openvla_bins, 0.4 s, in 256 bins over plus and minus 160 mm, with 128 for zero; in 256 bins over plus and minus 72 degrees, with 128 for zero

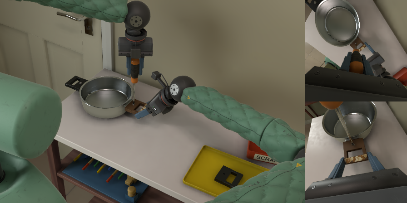R -30 30 1444, -62 34 71, 50 -52 69, 66. L -61 -105 1365, -5 78 62, 100 0 8, 28. Base. Camera 972, 4 -78 -62

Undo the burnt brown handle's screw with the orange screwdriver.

128 128 128 128 128 128 131 127 127 129 132 66 78 0 128 128 128
